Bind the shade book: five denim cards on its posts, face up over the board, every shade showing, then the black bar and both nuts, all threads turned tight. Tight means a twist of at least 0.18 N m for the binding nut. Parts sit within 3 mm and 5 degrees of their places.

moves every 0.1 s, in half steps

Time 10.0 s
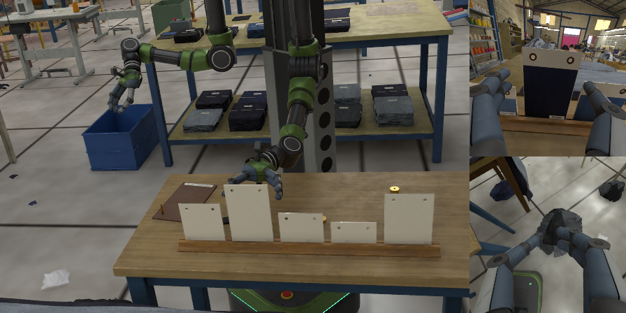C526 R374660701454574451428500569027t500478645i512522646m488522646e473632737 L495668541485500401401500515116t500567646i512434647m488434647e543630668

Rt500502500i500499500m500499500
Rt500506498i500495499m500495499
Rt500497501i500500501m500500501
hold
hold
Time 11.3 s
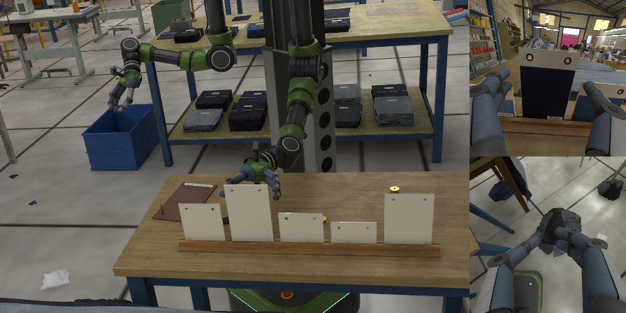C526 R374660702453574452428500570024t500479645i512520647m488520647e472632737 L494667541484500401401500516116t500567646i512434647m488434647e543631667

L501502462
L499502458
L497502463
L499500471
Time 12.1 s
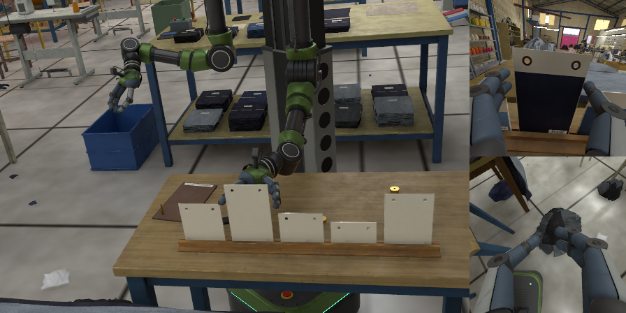C526 R374660702453574452428500570024t500479645i512520647m488520647e472632737 L494668532484500401401500516116t500567646i512434647m488434647e541632660

Lt500496500i500504500m500504500
Li500505500m500505500
Lt500496500i500505500m500505500
Lt500496500i500505500m500505500
Lt500496500
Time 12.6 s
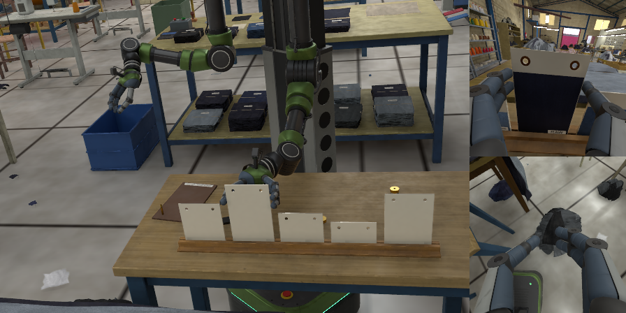C526 R374660702454574452428500570024t500479645i512520647m488520647e472632737 L494668532484500401401500516106t500563646i512440647m488440647e541632660

Lt500498500i500502500m500502500
hold
hold
L501480502
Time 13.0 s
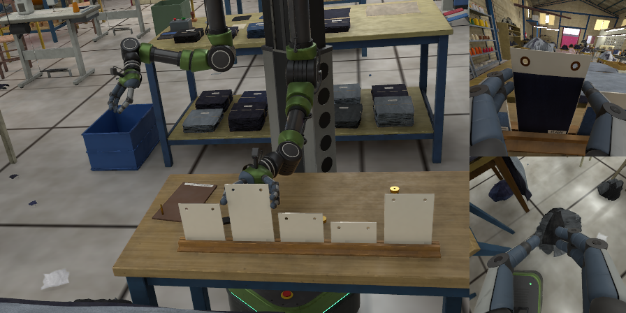C526 R374660702453574452428500570024t500479645i512520647m488520647e472632737 L494668532484500401401500516105t500563645i512440646m488440646e541632660

L501462502502500499500
L500446509506496499500
L498440519512492496500
L494440532518488496500
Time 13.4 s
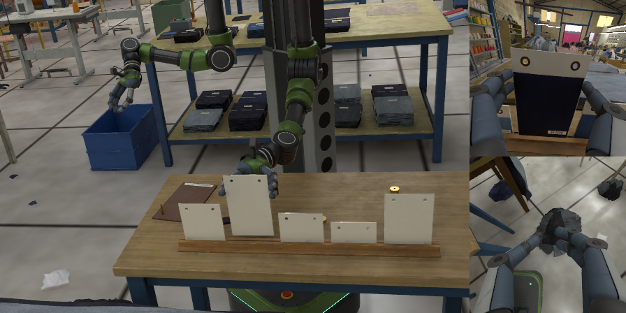C526 R374660702453574452428500570024t500479645i512520647m488520647e472632737 L493661533487504401401501514106t500563645i512440646m488440646e542631664

L489440541523484493500
L487448546525482492500
L486456545522482491500
L486464540519482493500
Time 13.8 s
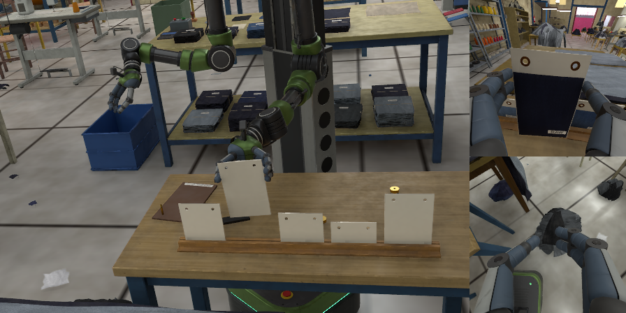C526 R374660702453574452428500570024t500479645i512520647m488520647e472632737 L491654540495517402400504505106t500563645i512440646m488440646e547630671

R503498501 L485470537517484494500
L482476536517486494500
L480480537517488494500
L475484544521486492500
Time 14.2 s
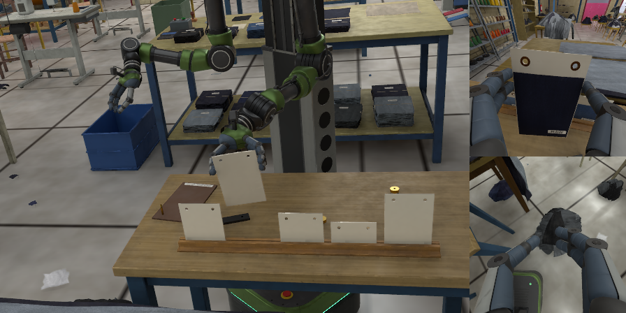C526 R374660702453574452428500570024t500479645i512520647m488520647e472632737 L488650545502525403400507500106t500563645i512440646m488440646e550629672

L467486554524484490500
L453490572532482488500
L438496587538480486500
L426508599540482487500
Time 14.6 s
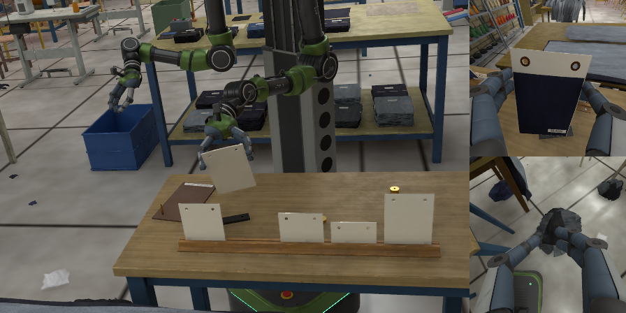C526 R374660702453574452428500570024t500479645i512520647m488520647e472632737 L479650557512542410401516494106t500563645i512440646m488440646e553630668

L417520606543484488500
L410534607542490490500
L408544606542496495500
L406554603539504498500
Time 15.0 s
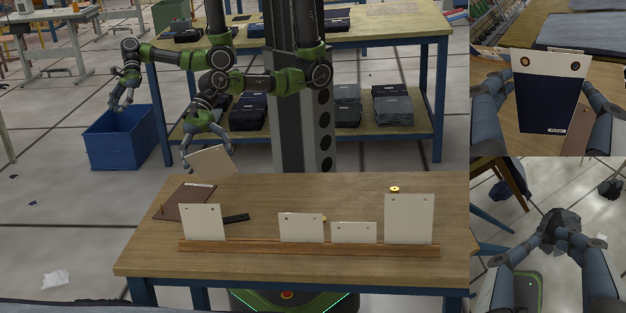C526 R374660702454574452428500570024t500479645i512520647m488520647e472632737 L465656574519560422403522493106t500563645i512440646m488440646e548631658

L407560600539512503500
L411564595538520508500
L417566588536528514500
L428562576532534520500
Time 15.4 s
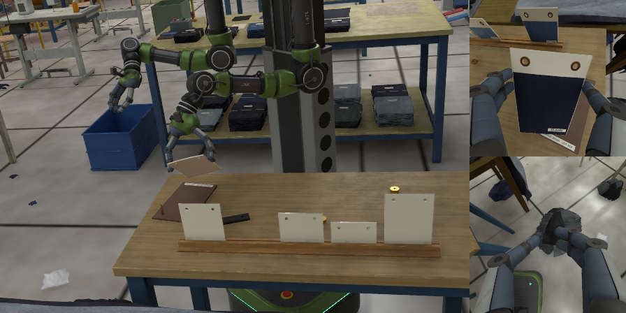C526 R374660702454574452428500570024t500479645i512520647m488520647e473632737 L451666588509574434402519507106t500563645i512440646m488440646e543632655

L443554562529538523500
L461546544526538525500
L475538526524534522500
L483536506527526513500
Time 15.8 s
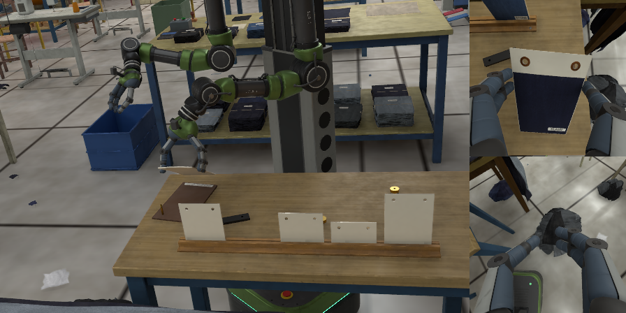C526 R374660702454574452428500570024t500479645i512520647m488520647e473632737 L444673595490582444404506526106t500563645i512440646m488440646e545631656

L488538488533514504500
L489542479538506495500
L491546473541502488500
L492548475542502486500
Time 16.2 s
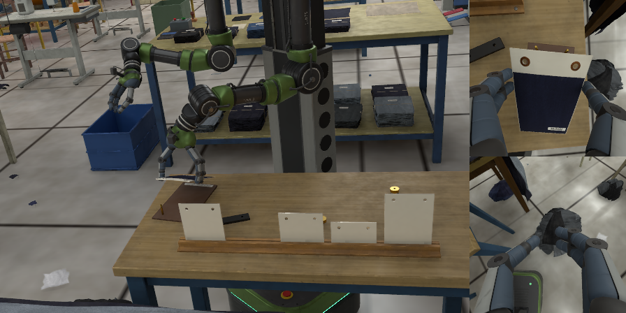C526 R374660702454574452428500570024t500479645i512520647m488520647e472632737 L441681593488592463405501532106t500563645i512440646m488440646e539632654

L495548476542500486500
L496542479537500488500
L496534484530500489500
L499524489521500492500
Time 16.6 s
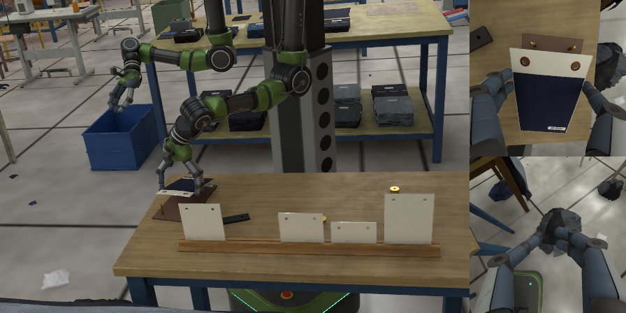C526 R374660702454574452428500570024t500479645i512520647m488520647e473632737 L440688590495598482406501533106t500563645i512440646m488440646e530631647

L499514494513500496500
hold
hold
hold
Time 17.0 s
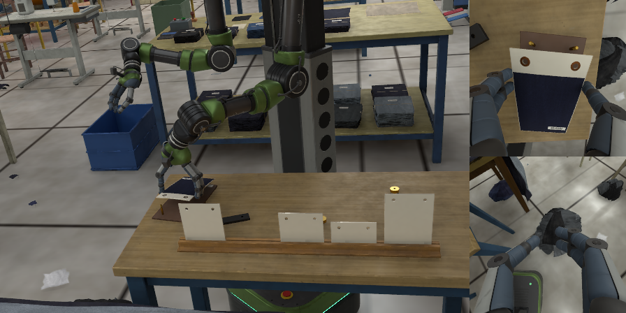C526 R374660702453574452428500570024t500479645i512520647m488520647e473632737 L440689590496599486406501533106t500563645i512440646m488440646e527631645

hold
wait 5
L496502488502500499500
L490506476504500498500
L488508466
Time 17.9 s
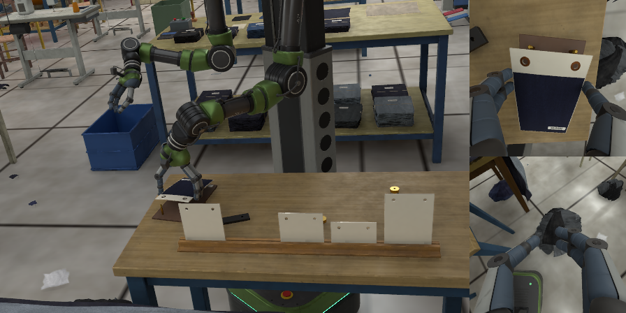C526 R374660702453574452428500570024t500479645i512520647m488520647e473632737 L439690588497599487406501533106t500563645i512440646m488440646e526630643

L488508466505500497500
L492508475506500499500
L496508487506500499500
L500510496508500498500
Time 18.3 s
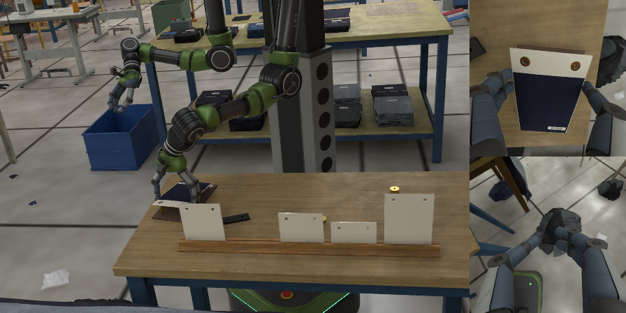C526 R374660702454574452428500570024t500479645i512520647m488520647e473632737 L438691584497599490406501533106t500563645i512440646m488440646e522629639

L502510499508500498500
L502510499507500496500
L502510499507500496500
L502516499509500496500
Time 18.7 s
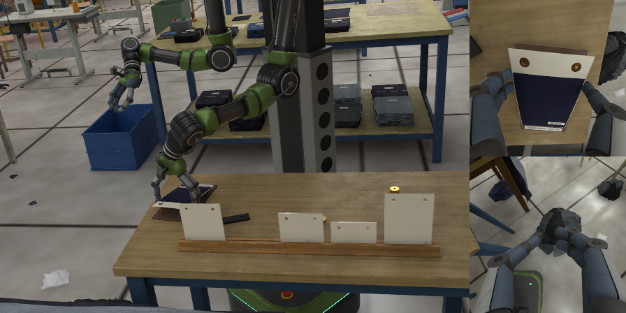C526 R374660702453574452428500570024t500479645i512520647m488520647e473632737 L438693584499600494406501533106t500563645i512440646m488440646e520628637

L503520501510500497500
L501522502510500497500
L501522502510500497500t500496501i500503501m500503501
hold
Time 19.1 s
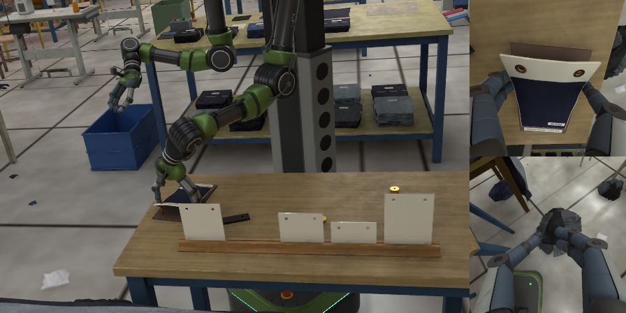C526 R374660702453574452428500570024t500479645i512520647m488520647e473632737 L438697584501600500406501533104t500562646i512442647m488440646e518628635

L503510501
hold
hold
hold
L503490501496500502500
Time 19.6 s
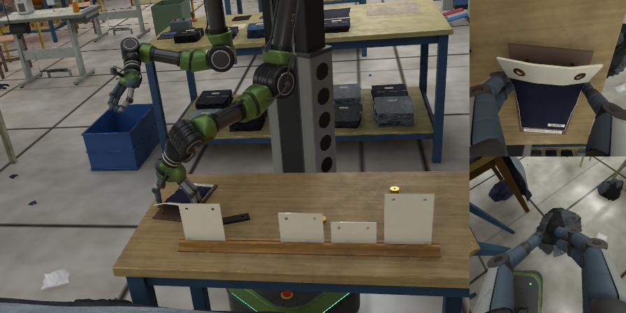C526 R374660702453574452428500570024t500479645i512520647m488520647e473632737 L438697584501600501406501533103t500561646i512443647m488441647e517627634

L503482501490500503500
L501474502487500504500
L502470504485500505500
L504468509483500506500
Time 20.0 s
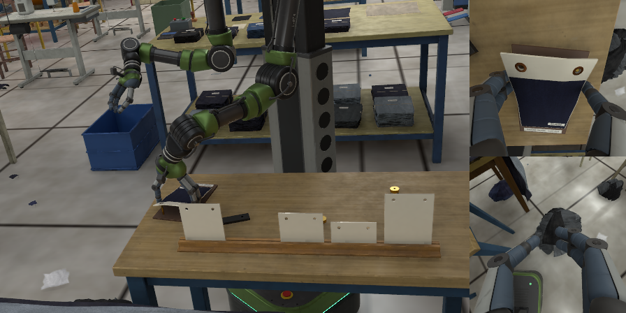C526 R374660702454574452428500570024t500479645i512520647m488520647e473632737 L438694584499600495406501533103t500561646i512442647m488441647e520628637

L506470517483500506500
L512476528485500505500
L513484536488500504500
L513492531
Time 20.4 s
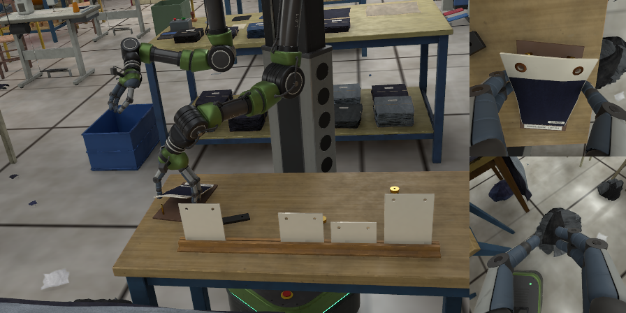C526 R374660702454574452428500570024t500479645i512520647m488520647e473632737 L439690587497599487406501533103t500561646i512442647m488440647e525630642

L511496521
hold
hold
hold
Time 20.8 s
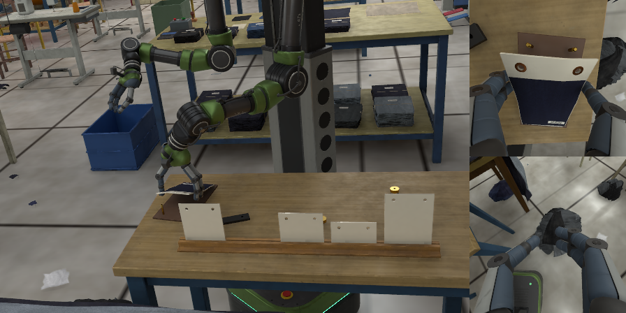C526 R374660702454574452428500570024t500479645i512520647m488520647e473632737 L440690590496599486406501533103t500561646i512442647m488440647e527631644

hold
hold
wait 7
L500500496504502500500
L497504490513502498500
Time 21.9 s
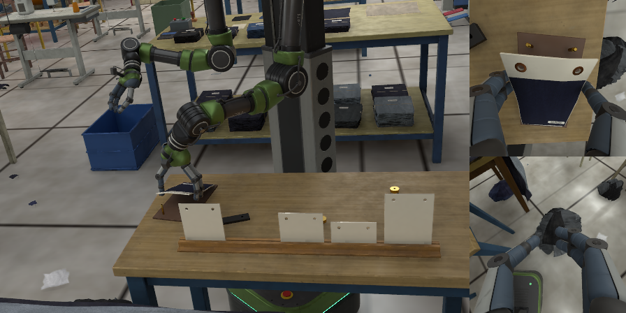C526 R374660702453574452428500570024t500479645i512520647m488520647e473632737 L440690589496599487406501533103t500561646i512442647m488440647e527630644

L496506482521502498500
L494510479526502498500
L494508474530502497500
L495508476530502497500
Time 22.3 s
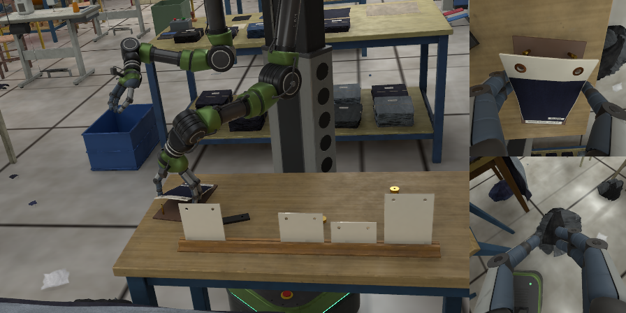C526 R374660702454574452428500570024t500479645i512520647m488520647e473632737 L439692586498600500406498534103t500561646i512442647m488440647e522629638

L496508479525500496500
L497508486521500496500
hold
hold
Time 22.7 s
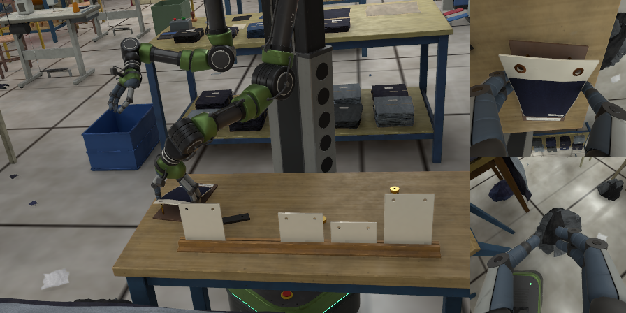C526 R374660702454574452428500570024t500479645i512520647m488520647e473632737 L438693584500599511406496534103t500561646i512442647m488440647e516626632

hold
hold
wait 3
L500502500502500499500
L499504498504500500500
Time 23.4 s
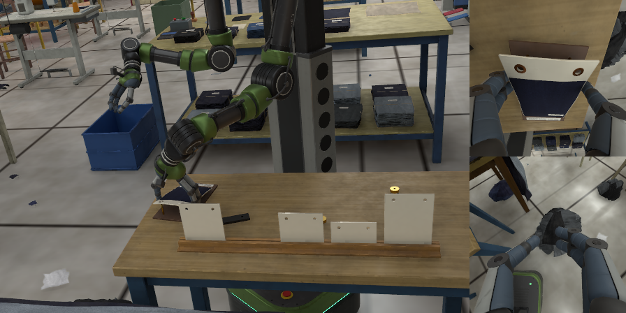C526 R374660702454574452428500570024t500479645i512520647m488520647e473632737 L438693584500599512406496534103t500561646i512442647m488440647e516626631

L499508498506500499500
L502508499508500498500
L503508501508500498500
L503508501507500496500
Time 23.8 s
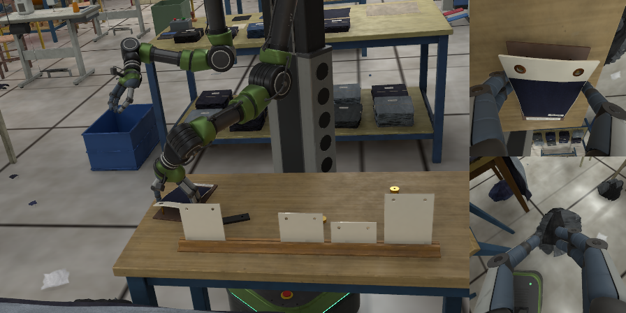C526 R374660702454574452428500570024t500479645i512520647m488520647e473632737 L438695584501599516406495534103t500561646i512442647m488440647e514625629

L501508502509500496500
L501508502509500496500
L501506502508500498500
hold
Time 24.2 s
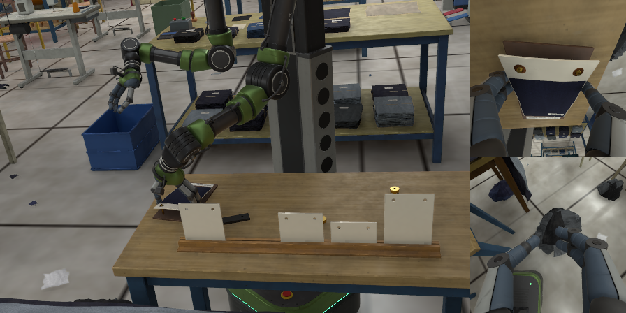C526 R374660702453574452428500570024t500479645i512520647m488520647e473632737 L438696584503598520406496534103t500561646i512442647m488440647e512624627

hold
hold
hold
L503500501t500499500i500501500m500501500
L503498501t500499500i500499500m500500501
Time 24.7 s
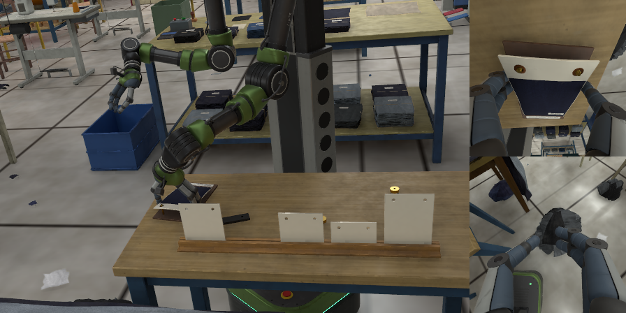C526 R374660702453574452428500570024t500479645i512520647m488520647e473632737 L438696584503598521406496534103t500561646i512442647m488440647e512624626

Lt500502500i500498500m500498500
Lt500503500i500497500m500497500
Lt500504500i500496500m500496500
Lt500505500i500494500m500495500
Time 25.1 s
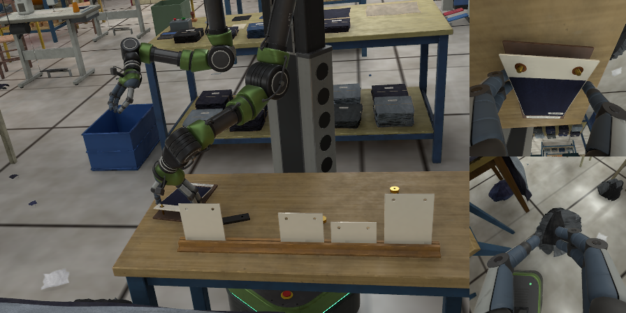C526 R374660702453574452428500570024t500479645i512520647m488520647e473632737 L438696584503598521406495534111t500565646i512438647m488436647e512624627

Li500494500
hold
Lt500504500i500495500m500496500
Lt500503500
L504498498
L504498498494500501500
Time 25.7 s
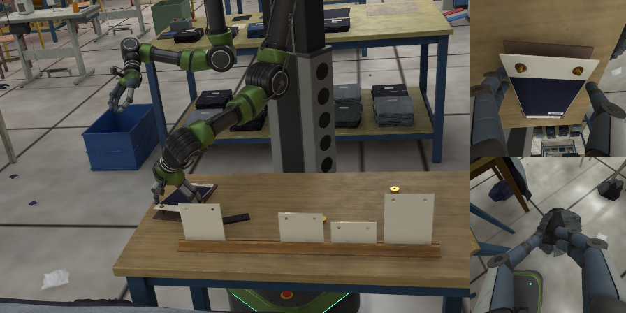C526 R374660702454574452428500570024t500479645i512520647m488520647e473632737 L438696584503598521406495534124t500571645i512430647m488430647e512624627

L502498499486500503500
L500496500475500504500
L500494500468498507500
L500494500463498507500
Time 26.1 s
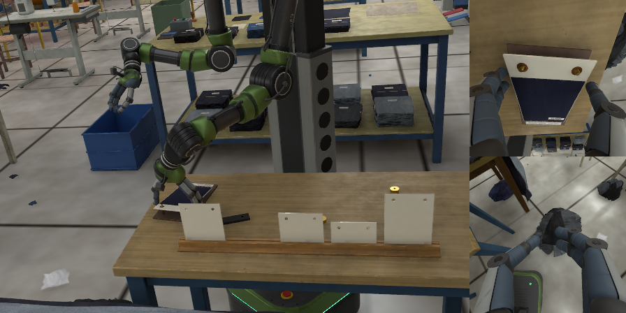C526 R374660702454574452428500570024t500479645i512520647m488520647e473632737 L438696583500600508406498534124t500571645i512430647m488430647e515626631

L499494498462498508500
L499496498465498506500
L500496500471498505500
hold
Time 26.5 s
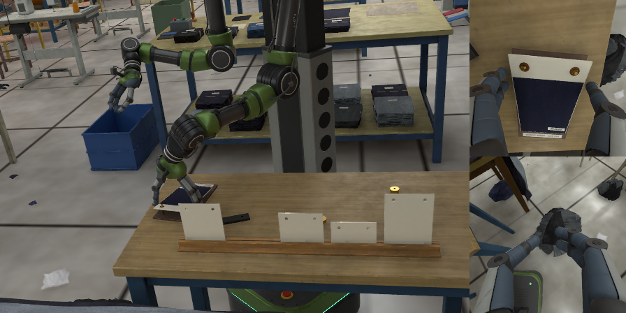C526 R374660702453574452428500570024t500479645i512520647m488520647e473632737 L437695583497600490406501533124t500571645i512430647m488430647e520628637

hold
hold
L502498499
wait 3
L503494501496500502500t500496500i500504500m500504500
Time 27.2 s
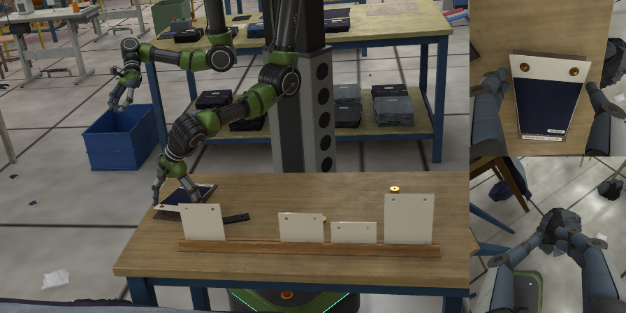C526 R374660702453574452428500570024t500479645i512520647m488520647e473632737 L437695582497599488405501533124t500571645i512430647m488430647e521629639

L503492501495500503500t500488500i500511500m500512500
L503492501t500488500i500511500
Lt500498500i500501500m500501500
Lt500499500i500499500m500499500
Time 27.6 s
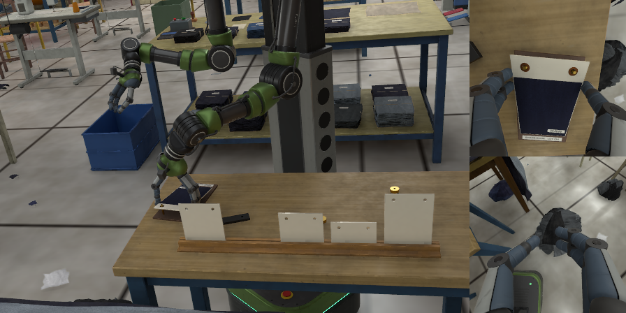C526 R374660702453574452428500570024t500479645i512520647m488520647e473632737 L437694582496599486405501532106t500562645i512439647m488439647e522629639

Lt500497500i500502500m500502500
Lt500496500
hold
Li500499500m500499500
Lt500497500i500501500m500501500
L501500502502502499500t500499500i500499500m500500499
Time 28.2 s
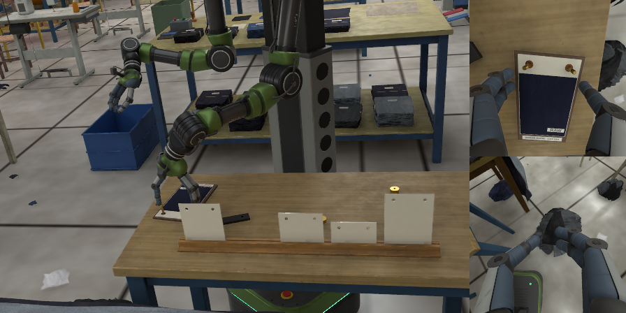C526 R374660702454574452428500570024t500479645i512520647m488520647e473632737 L437694582496599486405501533102t500559646i512440647m488440647e522629640

Lt500498500i500502500m500502500
Lt500501500i500502500
Lm500501500
Lt500503500i500499500m500499500
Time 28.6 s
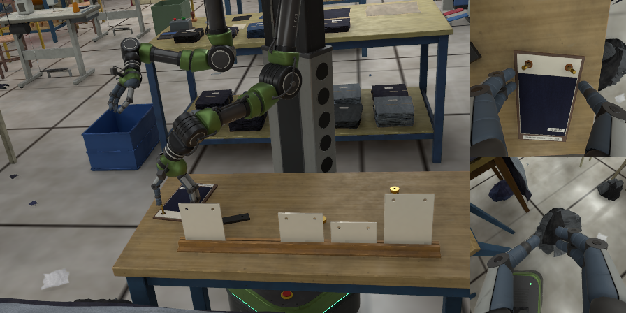C526 R374660702454574452428500570024t500479645i512520647m488520647e473632737 L437694582496599487406501533100t500558646i512442647m488442647e522629639

L506486499498500501500t500509500i500492500m500492500
L514468497496500502500
L541456488488498504500
L573450477479498506500
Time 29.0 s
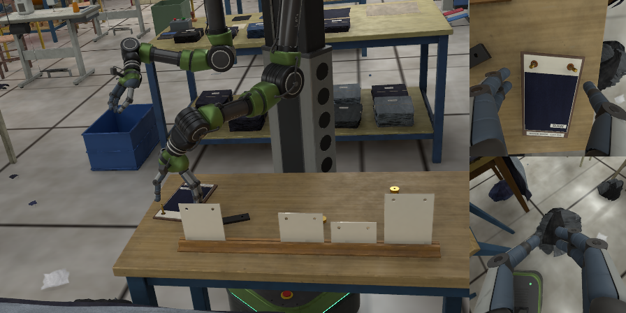C526 R374660702454574452428500570024t500479645i512520647m488520647e473632737 L439691582495599485406501533115t500567646i512434647m488434647e524630640

L606452465470496508500
L627454459464496509500
L639458456462496510500
L643462456460496509500
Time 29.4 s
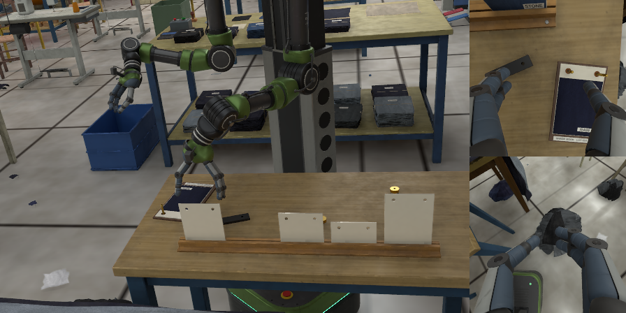C526 R374660702453574452428500570024t500479645i512520647m488520647e473632737 L459683574490594466405501531116t500567645i512434647m488434647e537632651

L645468455460496509500
L647474454462496508500
L647478454462496508500
L647482454462496508500
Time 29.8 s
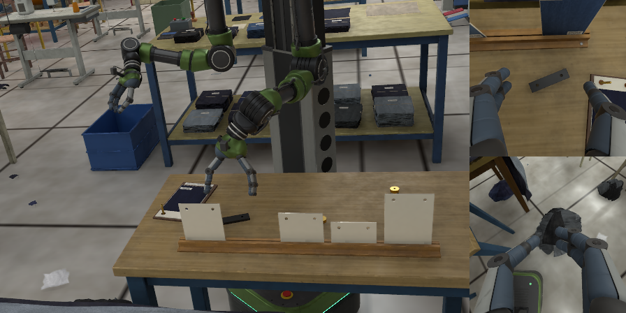C526 R374660702453574452428500570024t500479645i512520647m488520647e472632737 L479679568487585450404502529116t500567645i512434647m488434647e546631665

L647486454462494508500
L649488453464494509500
L648490451464496509500
L648494451464496509500
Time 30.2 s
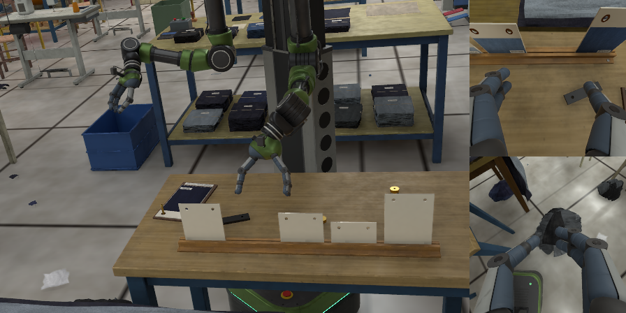C526 R374660702453574452428500570024t500479645i512520647m488520647e472632737 L504676559484572432403503526116t500567645i512434647m488434647e543629676

L648496451462496508500
L647498449462494508500
L647498449462494508500
L649498449462494508500
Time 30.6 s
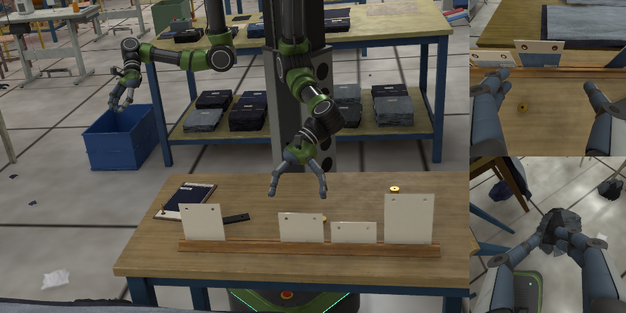C526 R374660702454574452428500570024t500479645i512520647m488520647e472632737 L527676550482556419403503523116t500567645i512434647m488434647e535629675

L649500449462496510500
L648500447462496510500
L647500445462496510500
L646500443462494508500
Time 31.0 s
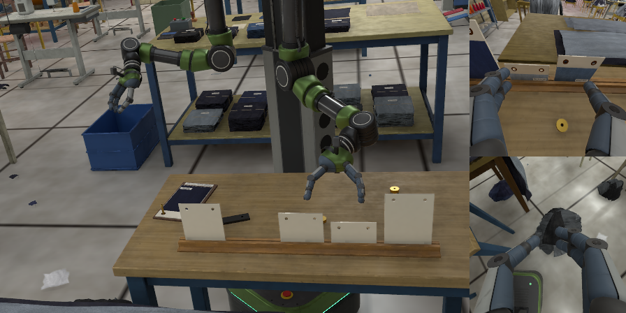C526 R374660702454574452428500570024t500479645i512520647m488520647e472632737 L549676542481537409402502521116t500567645i512434647m488434647e534631662

L646498443462494508500
L645498441462494510500
L643496442462494510500
L638496440462494510500
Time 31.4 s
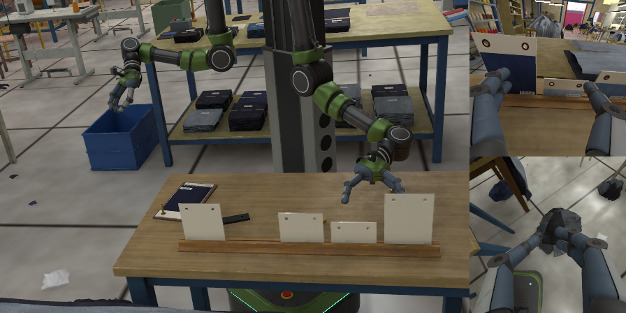C526 R374660702454574452428500570024t500479645i512520647m488520647e472632737 L572675532482516403402501518116t500567645i512434647m488434647e546631645

L619494448466496508500
L597494456472496507500
L564494472480496505500
L536496487
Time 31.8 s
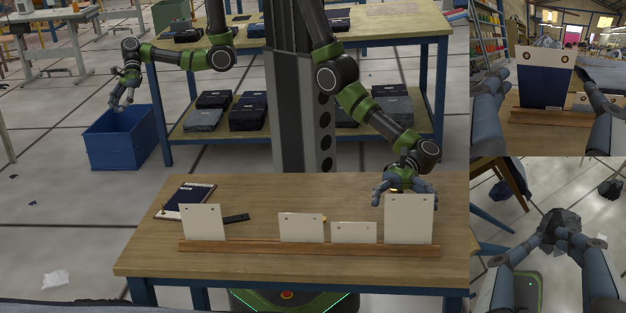C526 R374659702453574452428500570024t500479645i512520647m488520647e472632737 L587674525484501401401500516116t500567645i512434647m488434647e562626629

hold
hold
hold
hold
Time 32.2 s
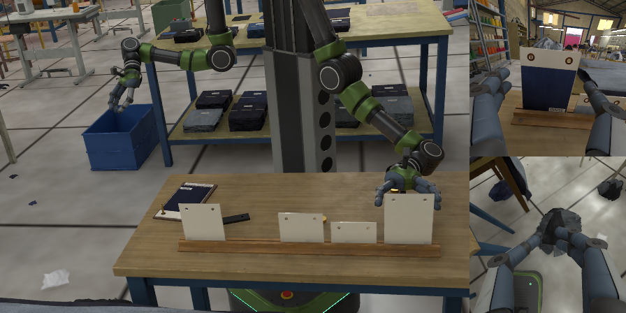C526 R374660702453574452428500570024t500479645i512520647m488520647e472632737 L588674525485500401401500515116t500567645i512434647m488434647e565624627

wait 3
L499498503
L497498504
hold
hold
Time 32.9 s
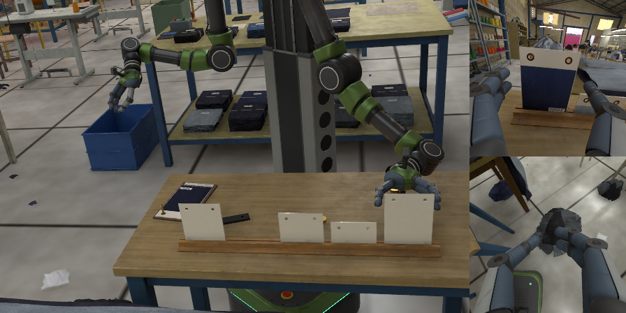C526 R374660702453574452428500570024t500479645i512520647m488520647e472632737 L587674525485500401401500515116t500567645i512434647m488434647e564625628

hold
L496498488500502500500
L495498476
L493496463
L495496462
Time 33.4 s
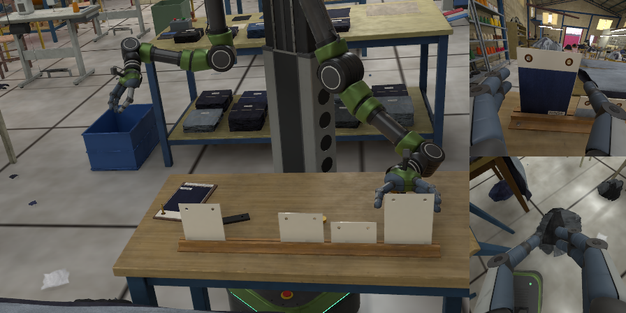C526 R374660702453574452428500570024t500479645i512520647m488520647e472632737 L587674522484500401401500516116t500567645i512434647m488434647e566623625

L495498467
L496498473
hold
hold
